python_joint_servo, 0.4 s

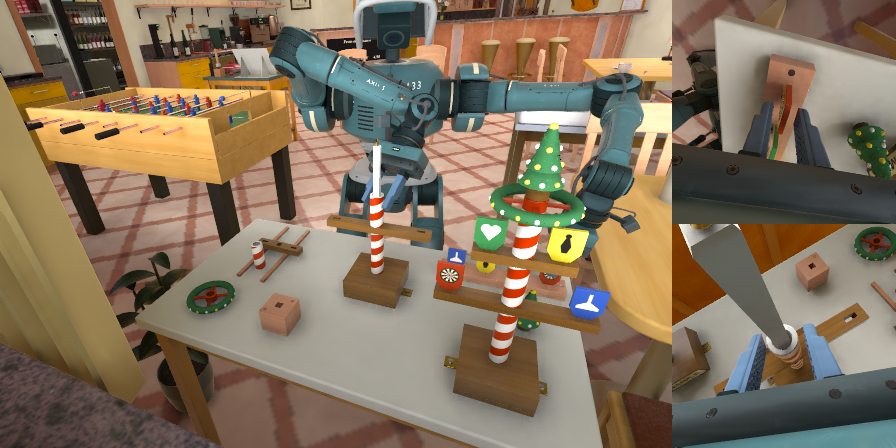R joints 121 -3 -113 97 83 -91 -53, 476 1 222, 60 -38 -71, -53 -85 1, 40. L joints 105 68 -122 94 -73 70 -83, 442 372 66, -4 -20 -98, 98 -21 0, 23. Torso joints 282. Base. Camera 1142 64 550, -85 -19 -49, -19 98 -5
right.servo_j([2.108, -0.054, -1.976, 1.696, 1.441, -1.583, -0.927])
right.gripper.move(0.040)
left.servo_j([1.841, 1.182, -2.136, 1.636, -1.269, 1.216, -1.440])
left.gripper.move(0.023)
torso.move(0.282)
base.move(0.000, 0.000, 0.000)

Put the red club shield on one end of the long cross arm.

left.servo_j([1.824, 1.179, -2.138, 1.634, -1.274, 1.196, -1.440])
